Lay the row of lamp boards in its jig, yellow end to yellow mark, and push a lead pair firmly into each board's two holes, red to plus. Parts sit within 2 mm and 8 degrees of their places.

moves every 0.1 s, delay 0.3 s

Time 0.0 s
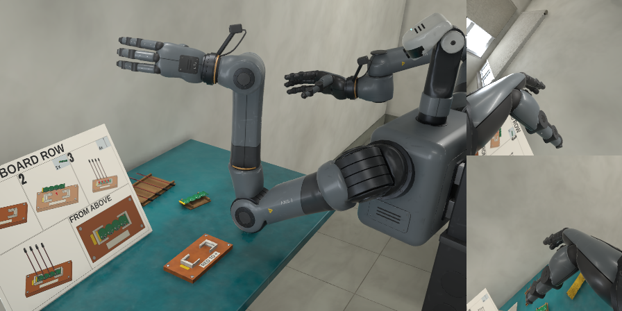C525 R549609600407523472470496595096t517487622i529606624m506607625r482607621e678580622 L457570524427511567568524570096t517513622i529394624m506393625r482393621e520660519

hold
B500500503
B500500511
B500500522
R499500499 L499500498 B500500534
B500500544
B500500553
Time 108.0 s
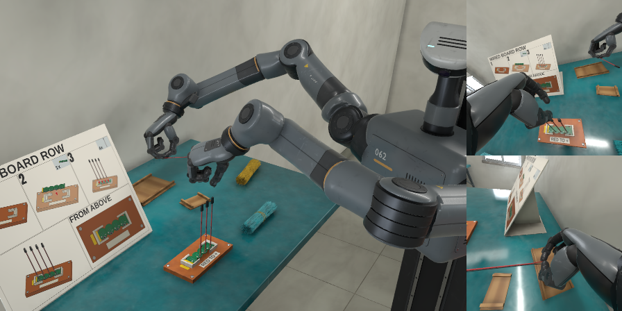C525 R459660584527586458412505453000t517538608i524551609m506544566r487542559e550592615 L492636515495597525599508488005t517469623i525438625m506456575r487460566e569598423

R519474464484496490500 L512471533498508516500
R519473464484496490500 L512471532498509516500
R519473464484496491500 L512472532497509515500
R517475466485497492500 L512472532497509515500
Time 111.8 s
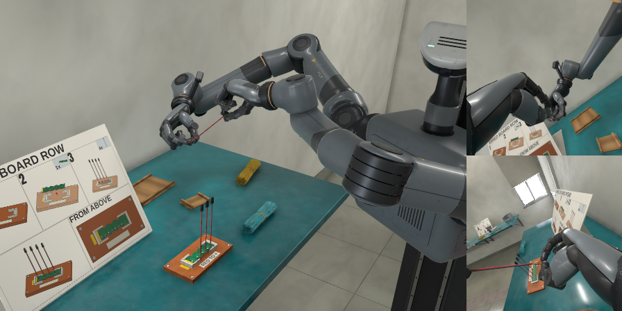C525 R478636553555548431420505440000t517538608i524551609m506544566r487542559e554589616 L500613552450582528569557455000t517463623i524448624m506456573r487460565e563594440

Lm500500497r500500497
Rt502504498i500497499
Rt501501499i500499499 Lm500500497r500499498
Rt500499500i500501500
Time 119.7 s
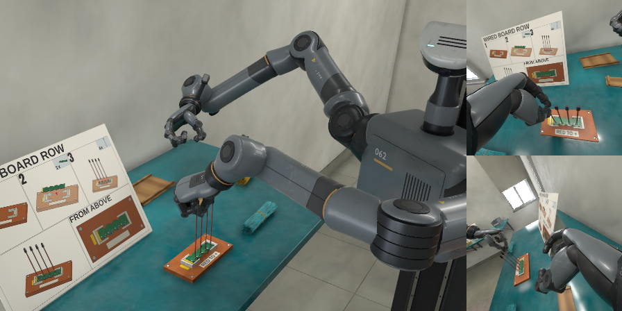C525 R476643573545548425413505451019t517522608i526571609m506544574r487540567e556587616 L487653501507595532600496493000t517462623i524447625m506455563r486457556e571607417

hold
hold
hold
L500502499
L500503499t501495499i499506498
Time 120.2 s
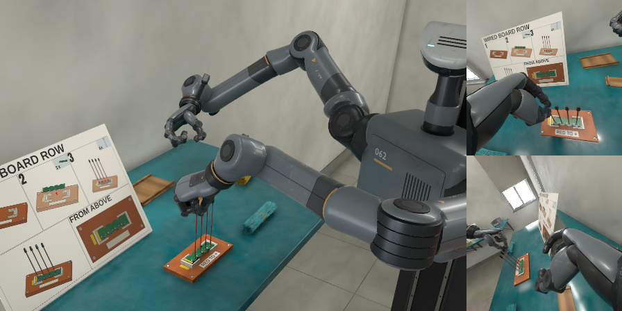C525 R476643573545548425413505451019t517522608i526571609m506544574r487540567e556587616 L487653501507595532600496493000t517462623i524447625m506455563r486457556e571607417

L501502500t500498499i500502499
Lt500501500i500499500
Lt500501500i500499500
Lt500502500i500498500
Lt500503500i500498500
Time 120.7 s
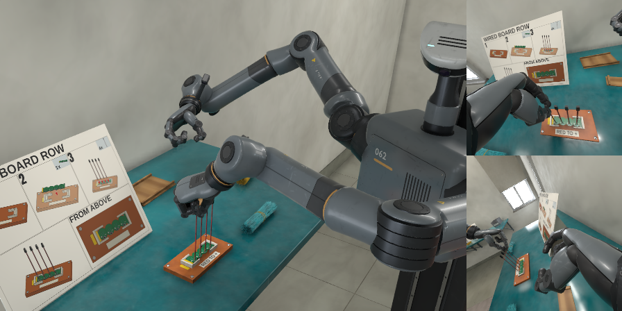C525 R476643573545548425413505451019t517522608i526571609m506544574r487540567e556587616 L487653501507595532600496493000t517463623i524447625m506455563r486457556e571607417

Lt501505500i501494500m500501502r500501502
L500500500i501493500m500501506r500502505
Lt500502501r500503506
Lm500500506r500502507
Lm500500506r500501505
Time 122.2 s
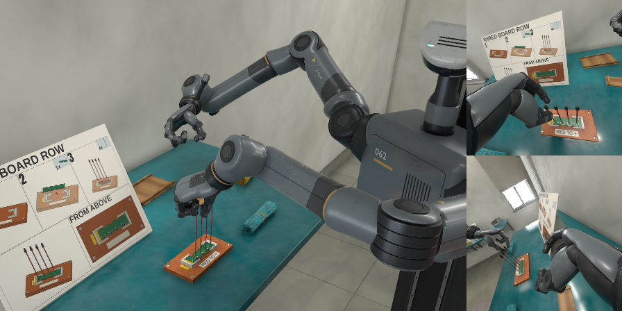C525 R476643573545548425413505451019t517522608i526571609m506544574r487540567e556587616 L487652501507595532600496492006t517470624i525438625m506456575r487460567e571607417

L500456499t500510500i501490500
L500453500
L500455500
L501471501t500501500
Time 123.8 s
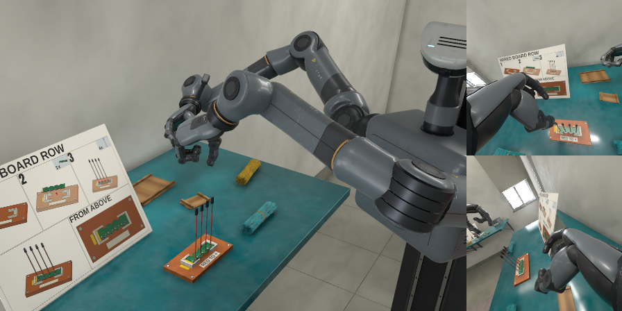C525 R476643573545548425413505451019t517522608i526571609m506544574r487540567e556587616 L487621501507595532600495492022t517480624i526427625m506456575r487460567e573593420

hold
hold
hold
hold
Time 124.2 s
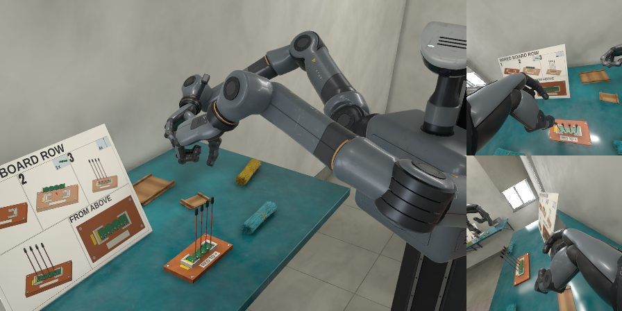C525 R476643573545548425413505451019t517522608i526571609m506544574r487540567e556587616 L487621501507595532600495492022t517480624i526427625m506456575r487460567e573593420

done
